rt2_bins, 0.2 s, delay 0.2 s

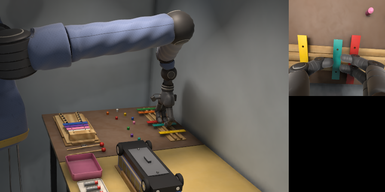R 896 -216 16, 0 0 -100, 49 87 0, 16, tips 0 -20 159, 15 18 160, -15 18 160. Base. Camera -525 -1239 719, 74 60 -31, 65 -76 6

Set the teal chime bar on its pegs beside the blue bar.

0 128 128 135 128 128 128 254 128 130 127 128 127 127 128 127 127 128 128 128
